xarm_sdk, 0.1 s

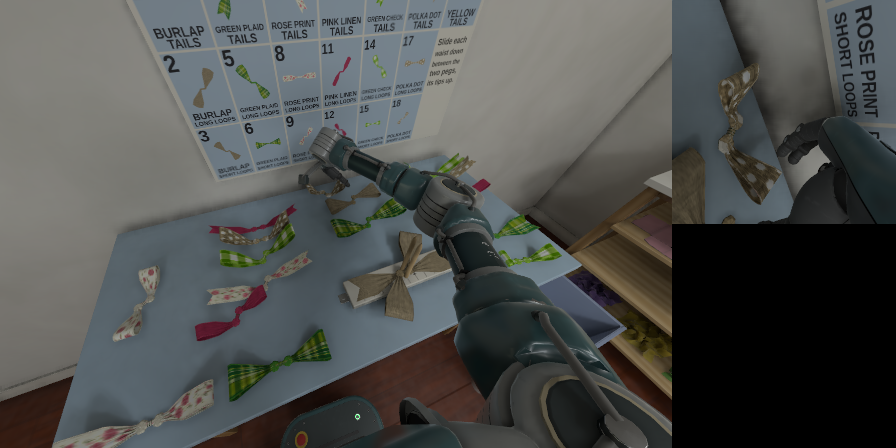R 736 -227 912, 0 -55 -83, 95 26 -17, 66, tips 15 5 125, 24 87 126, 7 87 126, -10 40 61, -22 39 55. Base. Head -17 49. Camera 130 -26 1408, 63 -19 -75, -30 -96 0
arm.set_servo_cartesian([735.6, -227.4, 912.1, -168.5, 31.6, 111.3])
arm.set_gripper_position(588)
arm.move_thumb(14.7, 5.4, 124.7)
arm.move_index(23.6, 86.7, 125.9)
arm.move_middle(6.8, 86.9, 125.9)
arm.move_ring(-10.0, 40.0, 61.4)
arm.move_little(-21.5, 39.2, 55.4)
base.move(0.0, 0.0, 0.0)
head.move(-17.2, 48.7)

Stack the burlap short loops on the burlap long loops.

arm.set_servo_cartesian([729.3, -247.8, 940.6, -171.1, 27.6, 107.5])
arm.set_gripper_position(684)
arm.move_thumb(14.7, 1.2, 124.6)
arm.move_index(24.1, 92.8, 125.7)
arm.move_middle(6.0, 93.3, 125.1)
arm.move_ring(-10.0, 40.0, 63.4)
arm.move_little(-21.5, 39.2, 57.3)
base.move(0.0, -0.2, 0.0)
